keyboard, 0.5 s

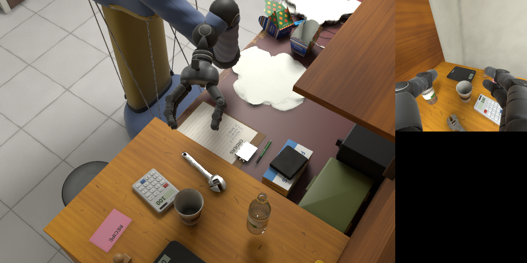R -43 940 676, -14 32 -94, -97 15 20, 99, tips 0 -62 177, 15 59 178, -15 59 178. Camera 1267, -3 82 56, 100 3 0

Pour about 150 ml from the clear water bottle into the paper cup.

> d80 f79 s23 i1 q14 j4
